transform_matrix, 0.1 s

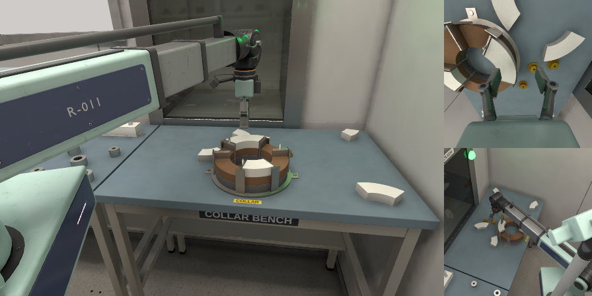R 542 492 885, 0 0 -100, 36 93 0, 66. Base. Camera 311 -239 1174, 18 88 -45, 97 -22 -4
matrix: -0.935 0.355 0.002 0.542 0.355 0.935 -0.002 0.492 -0.003 -0.002 -1.000 0.885; gripper: 0.066
base: 0.000 0.000 0.000

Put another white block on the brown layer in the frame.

matrix: -0.604 0.797 0.000 0.560 0.797 0.604 -0.003 0.561 -0.003 -0.002 -1.000 0.881
